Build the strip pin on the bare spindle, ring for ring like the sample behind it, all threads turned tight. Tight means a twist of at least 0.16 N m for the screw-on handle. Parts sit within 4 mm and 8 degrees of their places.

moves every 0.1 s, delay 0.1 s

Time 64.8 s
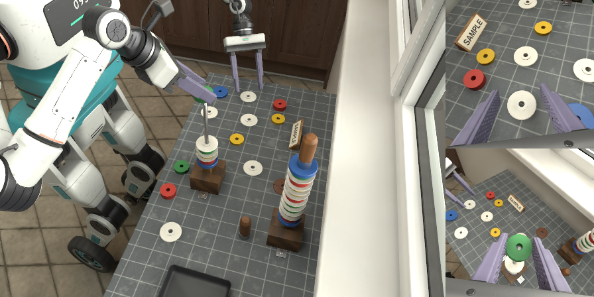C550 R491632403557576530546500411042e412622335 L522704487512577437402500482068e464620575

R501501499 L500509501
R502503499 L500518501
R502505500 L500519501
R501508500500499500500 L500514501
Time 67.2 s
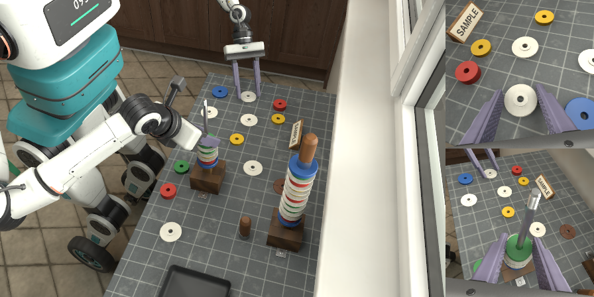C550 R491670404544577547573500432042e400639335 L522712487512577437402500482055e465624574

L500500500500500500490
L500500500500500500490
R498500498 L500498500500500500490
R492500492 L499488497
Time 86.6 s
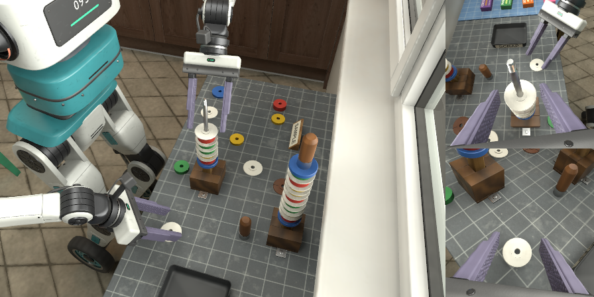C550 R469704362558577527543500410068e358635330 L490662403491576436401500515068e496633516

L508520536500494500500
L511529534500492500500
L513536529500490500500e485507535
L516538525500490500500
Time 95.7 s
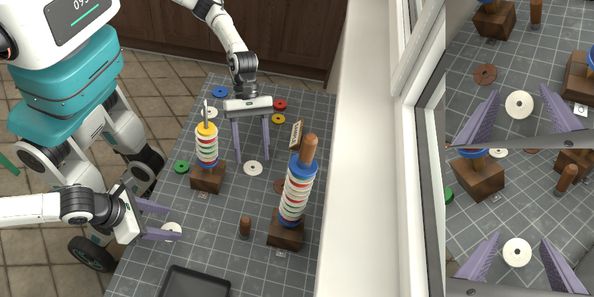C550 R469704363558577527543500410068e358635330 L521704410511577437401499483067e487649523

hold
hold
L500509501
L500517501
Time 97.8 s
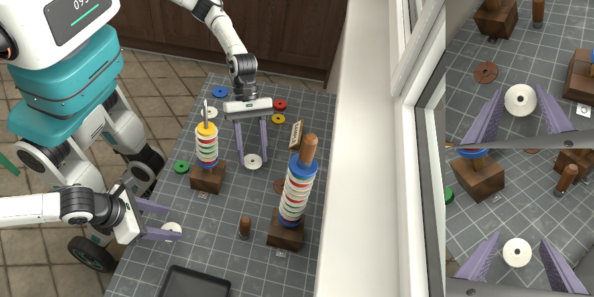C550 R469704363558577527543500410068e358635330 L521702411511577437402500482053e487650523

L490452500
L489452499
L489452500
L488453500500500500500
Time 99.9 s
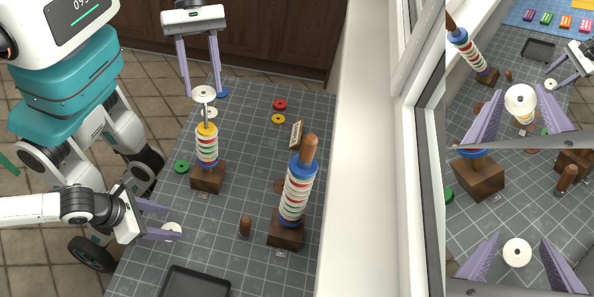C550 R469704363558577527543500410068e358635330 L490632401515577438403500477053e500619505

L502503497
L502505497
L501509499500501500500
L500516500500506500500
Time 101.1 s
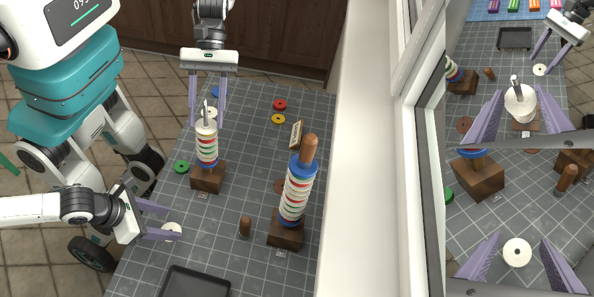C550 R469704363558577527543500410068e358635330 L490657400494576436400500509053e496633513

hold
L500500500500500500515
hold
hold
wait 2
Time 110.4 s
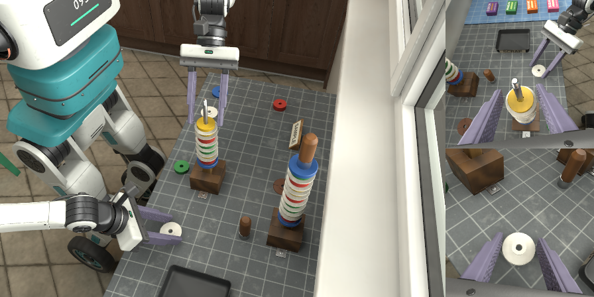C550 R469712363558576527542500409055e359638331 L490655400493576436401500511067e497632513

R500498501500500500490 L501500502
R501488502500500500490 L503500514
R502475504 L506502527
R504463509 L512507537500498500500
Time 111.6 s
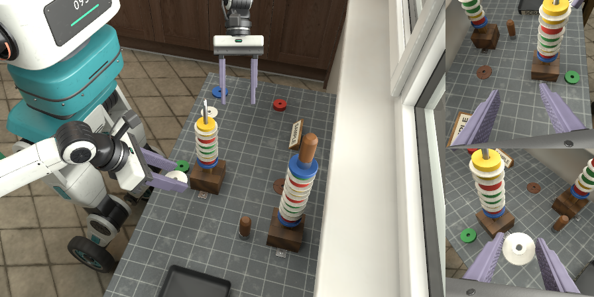C550 R475670376558577528543500410054e368632327 L512672436502576435400500498067e485634549

R509454518500499500500 L532528534500494500500
R509454518 L532528534500494500500
R510455519 L532528534500493500500
R511457521 L531528535500493500500
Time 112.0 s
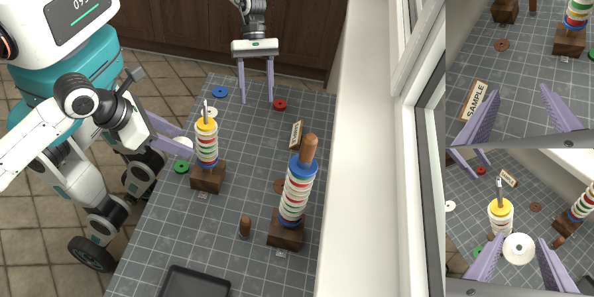C550 R479649384558577528544500410054e384630327 L526685451507577436401500489067e480633557

R514460524 L530528535500494500500
R518472528500499500500 L530527534501494499500
R520485529 L529526532501494499500
R517495523 L524520526500495500500
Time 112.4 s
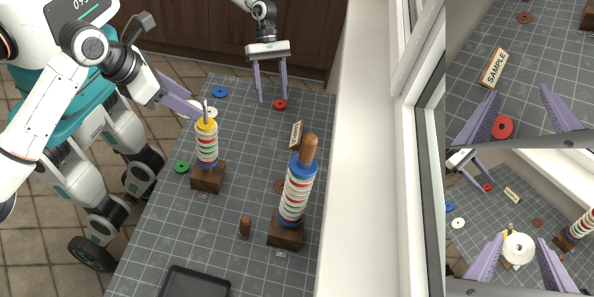C550 R485633395557577529545500411054e404624331 L540697467513577437402500479067e476635559

R513501516 L516515518500496500500
R507503508 L508507509
R502501502 L502502502
hold
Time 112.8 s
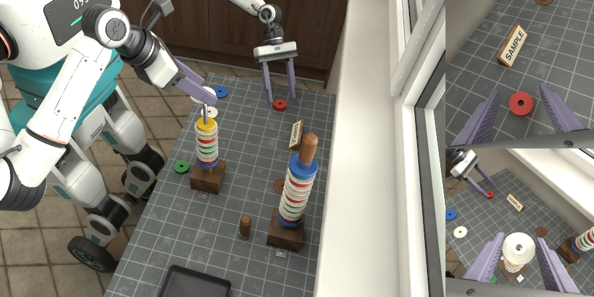C550 R491632403557577529545500411054e413623336 L548704475517576438403500474067e476637559

hold
R501503501 L500508500
R502506502 L500517501
R502507501 L500518501
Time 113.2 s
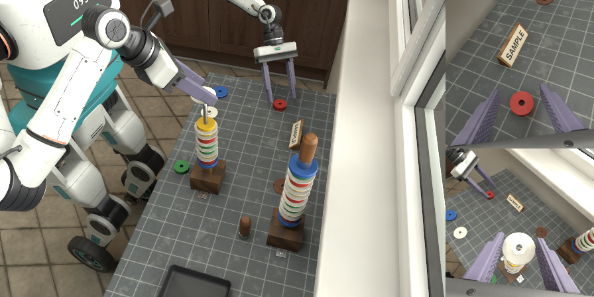C550 R491632403557577529545500411054e413624336 L548705475517577438404500474067e476637558

R501508500500499500500 L500514500
R500513500500495500500 L499508500
R499520501500490500500
R499529501500487500500
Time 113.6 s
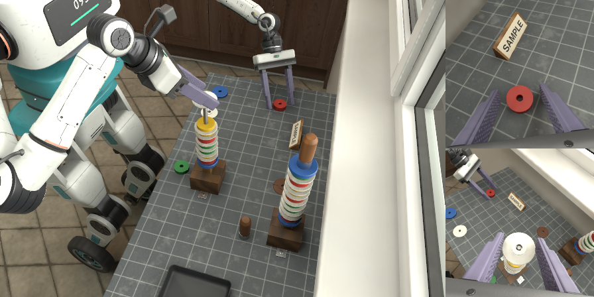C550 R492637403556577531548500412054e412626336 L548712475517577438403500474067e476640557

R499534500500486500500
R499530500501487500500
R499521501500489500500
R500511501500494500500
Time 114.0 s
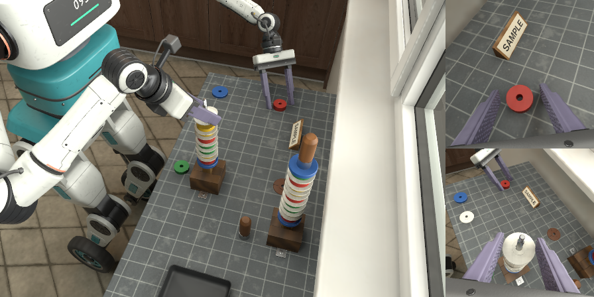C550 R491650404549576542565500424054e405633335 L548712475517577438404500474067e476640557

hold
hold
hold
R500500500500500500513 L501500500500500500460
L500500500500500500460
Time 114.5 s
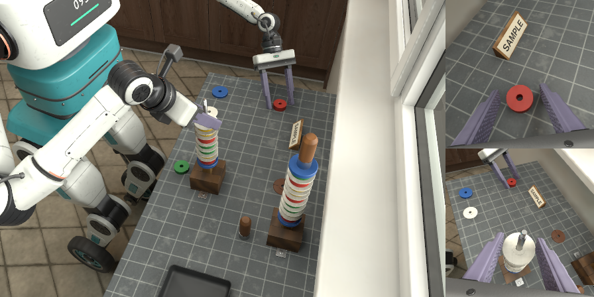C550 R491653404546576545569500428054e405635335 L548712475517577438404500474067e476640557

L500500500500500500460
L500500500500500500460
L500500500500500500460
L500500500500500500490
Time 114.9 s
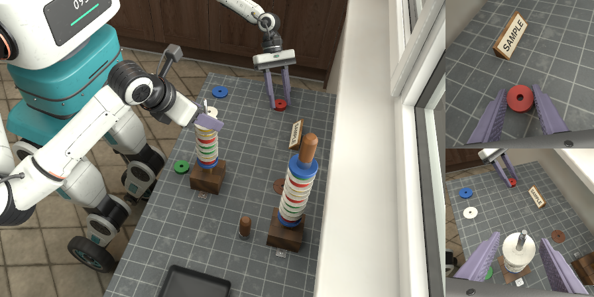C550 R491653404546576545569500428067e405635335 L548712475517577438404500474043e476640557

R495500495 L498494498500500500490
R486501486 L496482494500500500490
R479509479500499500500 L491470488
R475522476500498500500 L484463480
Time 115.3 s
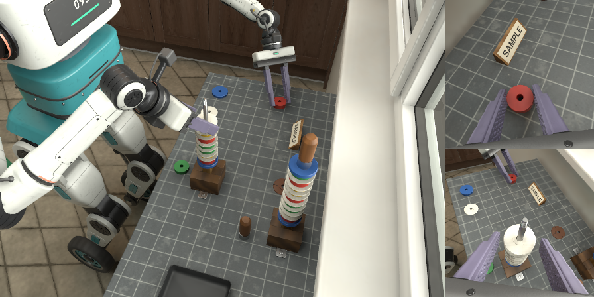C550 R487654400546576545569500428067e401635334 L547706474517577438404500474043e476638558

R475534478500497500500 L480461474500501500500
R476541483500496500500 L478462472
R476543489500495500500 L477464470
R476543494500495500500 L476465470
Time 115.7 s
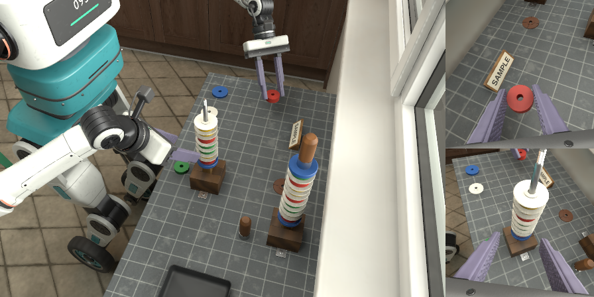C550 R476669391544576547573500431067e382637330 L537689462517577438403501474043e477633561

R479538497499496500500 L475465469
R484528498499497500500 L475465468500501501500
R490517499 L476466468
R496507499 L476466469499501500500
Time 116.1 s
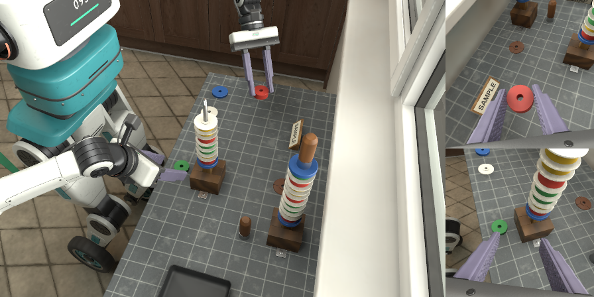C550 R468684390542576549577499436067e371638330 L526674449516577438403500475043e480631557

R499501500500500501500 L476465469499501500500
R500500500 L476464470
L477464470e519491474
L477463471500501500500
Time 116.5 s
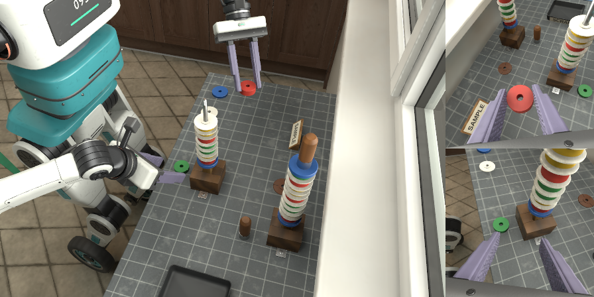C550 R467685390541577549577500436067e370638330 L515658435516577438403500475043e487630548

L476463471
L476464470
L476466468
L475469466
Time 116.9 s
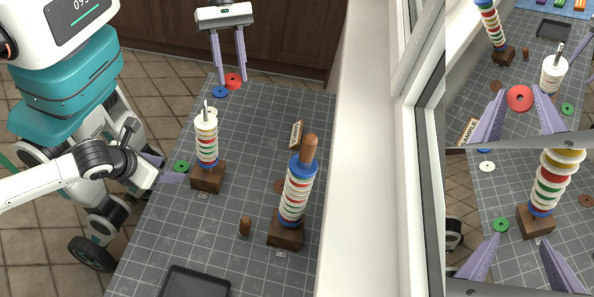C550 R467685390541577549577500436067e370638330 L505641422516577438403500476043e495624533

L475476464499501500500
L474484463
L478491467
L485498476
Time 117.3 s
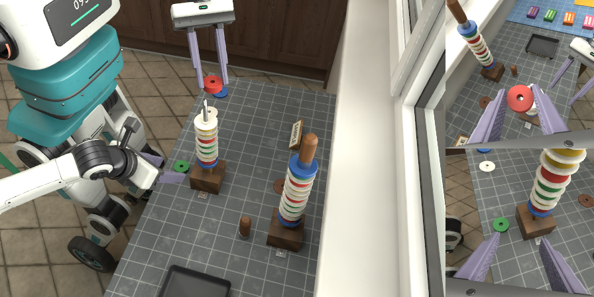C550 R467685390541577549577500436067e370638330 L493632406515577438403500477043e500618514

L491501486
hold
hold
hold
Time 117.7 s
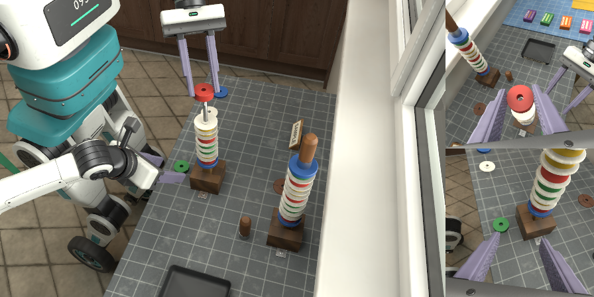C550 R467685390541577549577500436067e370638330 L490632401515576437403500477043e500617506

L501502499
L502504497
L501506497
L500508499500501500500
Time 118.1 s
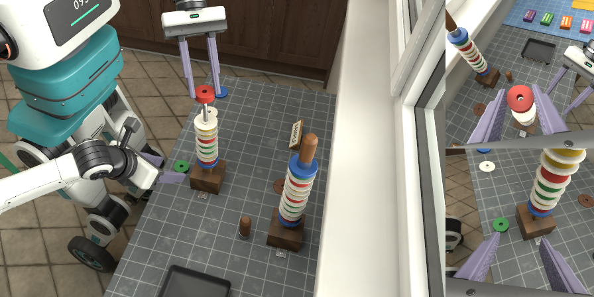C550 R467685390541577549577500436067e370638330 L490633400515576437403500477043e500617506

L500513500500506500500
L500518500500511500500
L499525500500514500500
L499530500500516500500
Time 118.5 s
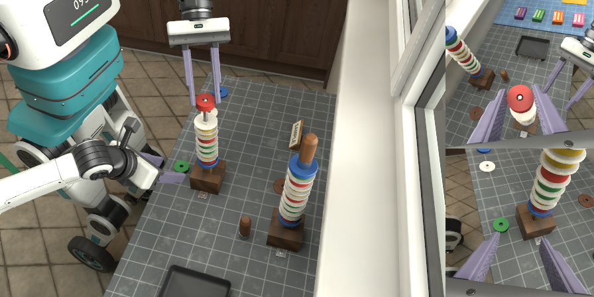C550 R467685390541577549577500436067e370638330 L490640400507576436401500489043e500621508

L499527500500515500500
L499519500500511500500
L499509500500506500500
hold
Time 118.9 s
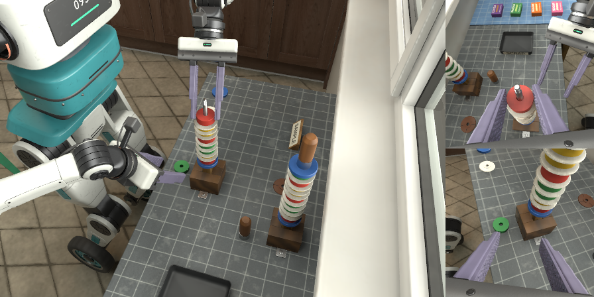C550 R467685390541577549577500436067e370638330 L490650400495576436400500508043e498628512

hold
L501500501500500500525
hold
L500500500
hold
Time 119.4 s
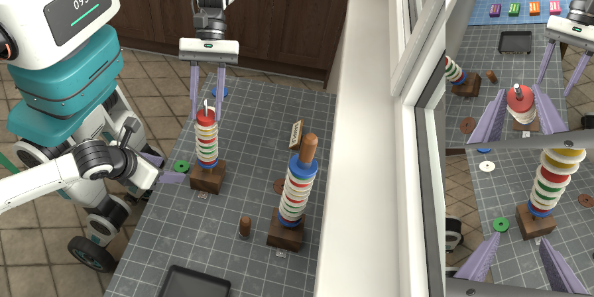C550 R467685390541577549577500436067e370638330 L490651400494576436400500509043e498628512

hold
hold
L500500502
L501501512
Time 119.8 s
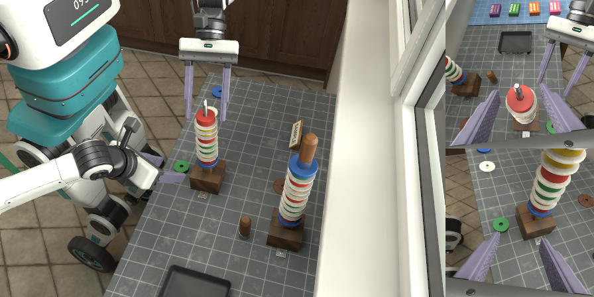C550 R467685390541577549577500436067e370638330 L490651400494576436400500509068e498628512

L502503524501499500500
L503511534500497500500
L503520540500496500500
L502526540500495500500
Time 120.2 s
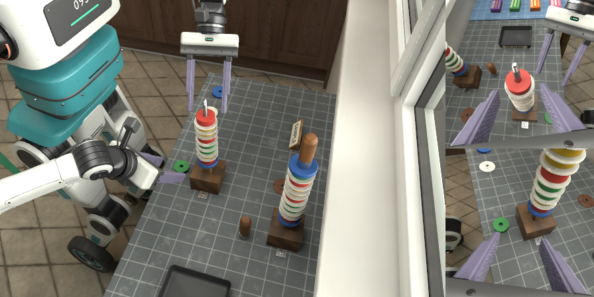C550 R467685390541577549577500436067e370638330 L491653410496577436400500507068e497630522

L501530538500494500500
L501533537501494500500
L500534536501494500500
L498535536500494501500
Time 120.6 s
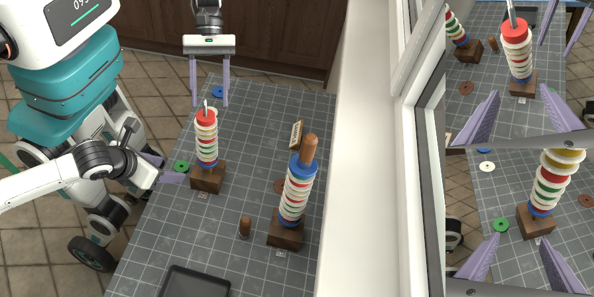C550 R467685390541577549577500436067e370638330 L492666427502577436400500498068e488634543

L496534536500494501500
L496534536500494500500
L497534535501494500500
L497534536501494500500
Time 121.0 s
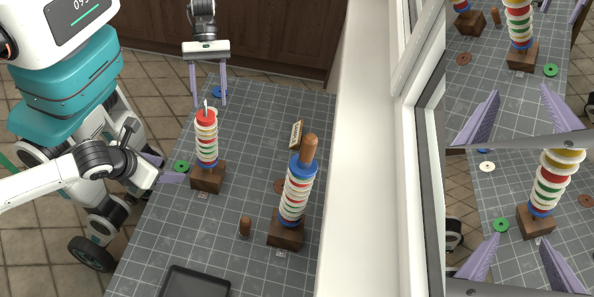C550 R467685390541577549577500436067e370638330 L490681443507576436401500488068e476632561

L498534536500493500500
L498533535500494500500
L498530533500494500500
L499524526500495500500
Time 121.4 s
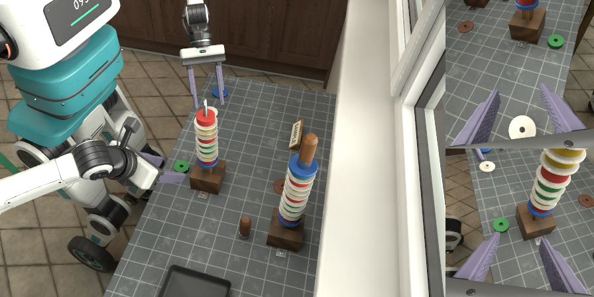C550 R467685390541577549577500436067e370638330 L489696459514576437402500479068e466625573

L499517518501497500500
L500509509
hold
L500500500
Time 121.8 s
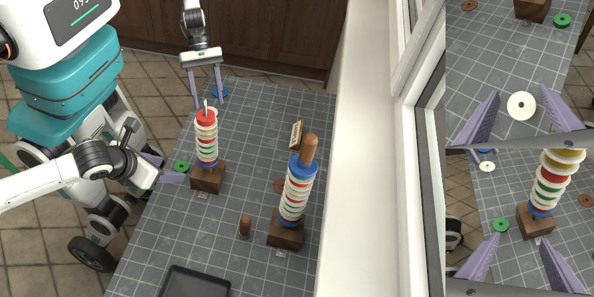C550 R467685390541577549577500436067e370638330 L489704467517577438403500474068e462621576

hold
L500501500
L500509501
L500517501
L500517501
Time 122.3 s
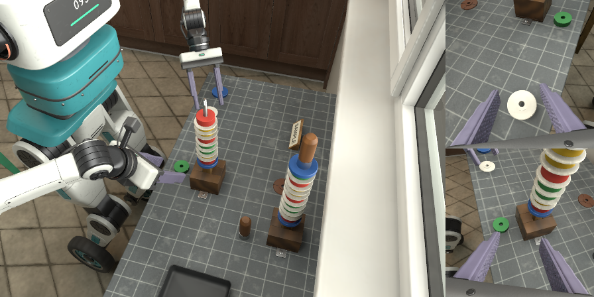C550 R467685390541577549577500436067e370638330 L489706468517577438403500474068e462622576

L501514501
L500508500
L500503500
hold
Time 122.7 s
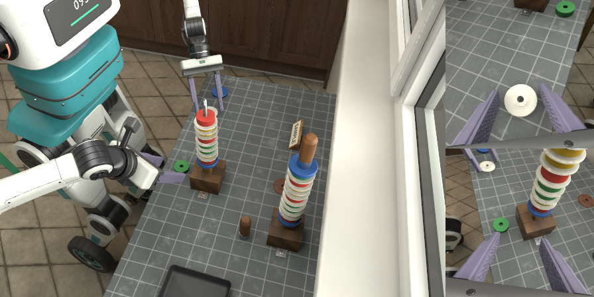C550 R467685390541577549577500436067e370638330 L489712468517577438403500474068e463626575

hold
L500499500500500500460
L500499500500500500460
L500500500500500500460
hold
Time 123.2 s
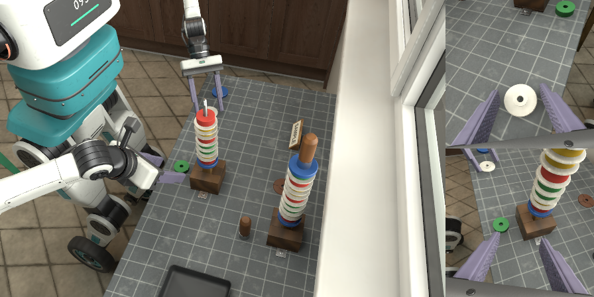C550 R467685390541577549577500436067e370638330 L489712468517577438403500474066e462626575

L500500500500500500460
L500500500500500500490
L500498500500500500490
L501488498500500500490
L501476494
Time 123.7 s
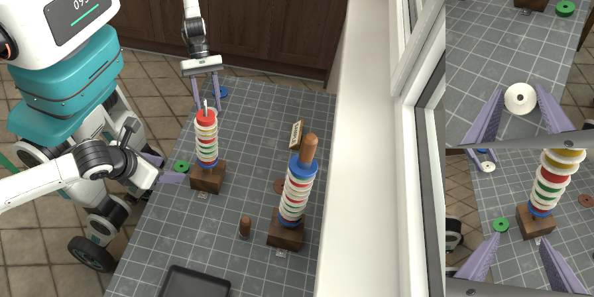C550 R467685390541577549577500436067e370638330 L489712468517577438403500474053e462625575

L502466487
L503460479499501500500
L503459473499502500500e514503490
L503460470500502500500
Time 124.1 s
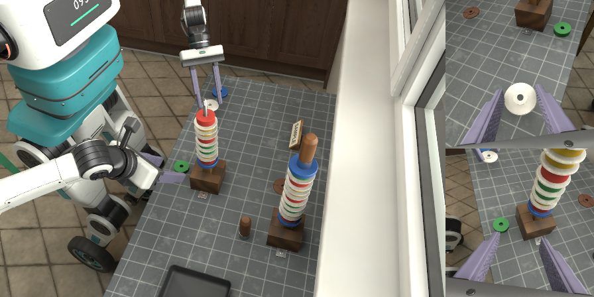C550 R467685390541577549577500436067e370638330 L490698462517577438403500474053e464623574

L504460469500502500500
L503461469
L503461469500501500500
L503460470
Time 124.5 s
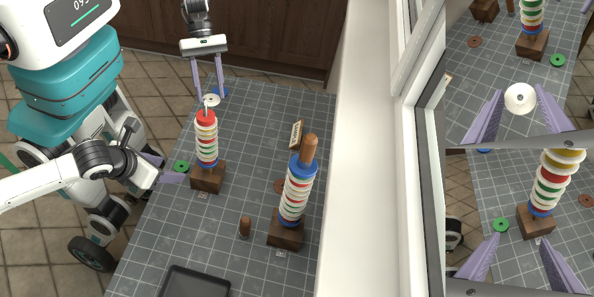C550 R467685390541577549577500436067e370639330 L491680449515577438403500477053e473628566

L504459471
L503458473
L503458474
L503458473499499500500
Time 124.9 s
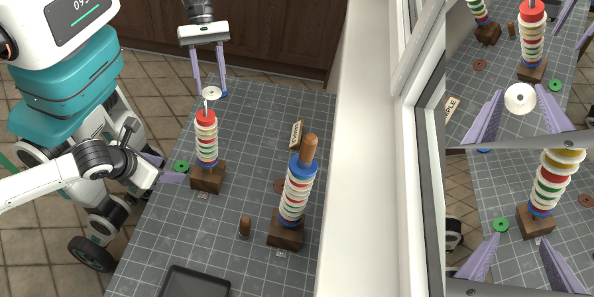C550 R467685390541577549576500436067e370639330 L493661436514577438403500478053e486631550

L502459472
L501460470e521481458
L499463467
L498468464
